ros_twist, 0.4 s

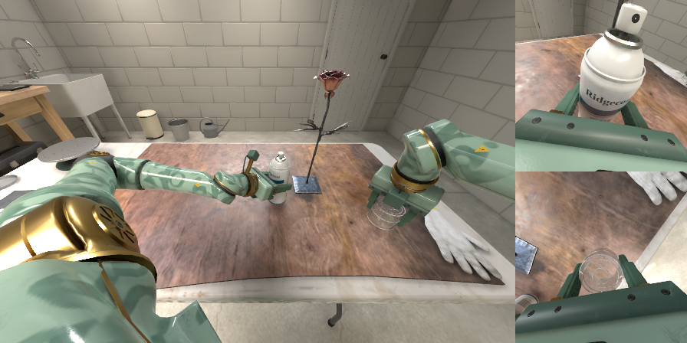R 631 29 873, 20 -2 -98, -9 -100 0, 63. L 558 313 847, 92 -16 -37, -17 -99 1, 65. Camera 201 62 1226, 55 56 -62, 71 -71 0

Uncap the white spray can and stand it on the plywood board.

right_twist: {linear: {x: 0.008, y: -0.006, z: -0.178}, angular: {x: 0.00, y: 0.00, z: 0.00}}
right_gripper: {position: 0.053}
left_twist: {linear: {x: 0.035, y: 0.199, z: -0.034}, angular: {x: 0.00, y: 0.02, z: 0.33}}
left_gripper: {position: 0.055}
